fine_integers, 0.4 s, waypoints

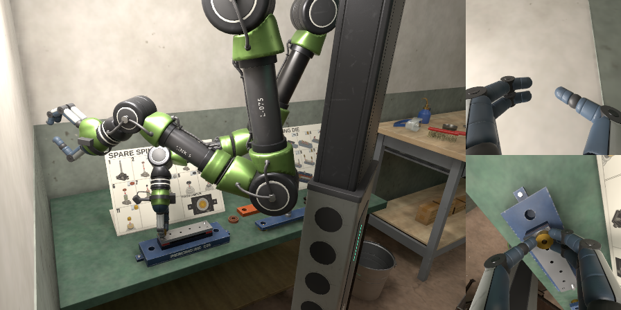R 389 124 860, 0 -1 -100, 61 -79 1, 17, tips 0 -17 145, 12 16 146, -12 16 146. L 511 357 1235, 96 29 4, 4 1 -100, 32, tips 0 25 129, 12 -24 131, -12 -24 131. Base. Camera -243 798 1489, 46 -81 -37, -86 -51 4
38922,12380,86010,29652,10143,-23,1672,0,-1749,14456,1152,1643,14613,-1151,1622,14621,51110,35733,123453,-13003,9643,-10010,3183,0,2507,12941,1151,-2382,13057,-1152,-2390,13086,0,0,0

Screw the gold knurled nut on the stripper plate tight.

38988,12364,86049,31009,4640,42,222,0,1113,12946,1152,-511,13669,-1152,-638,13617,51120,35707,123454,-12983,9652,-9994,3192,0,2471,12915,1152,-2359,13049,-1151,-2418,13078,-5,-3,3
